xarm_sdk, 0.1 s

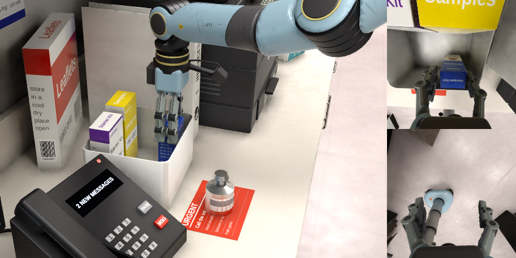R 516 -241 215, 0 0 -100, 0 -100 0, 104. L 413 636 100, 0 0 -100, 84 -54 0, 62. Camera -493 911 634, 82 -29 -49, -32 -95 3
right.set_servo_cartesian([515.9, -240.9, 214.6, 180.0, 0.0, 0.0])
right.set_gripper_position(850)
left.set_servo_cartesian([412.7, 636.2, 99.5, -180.0, -0.1, 57.1])
left.set_gripper_position(505)

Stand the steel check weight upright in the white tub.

right.set_servo_cartesian([515.7, -240.9, 214.7, 180.0, 0.0, 0.0])
left.set_servo_cartesian([410.4, 636.0, 120.0, -179.9, 0.0, 57.1])
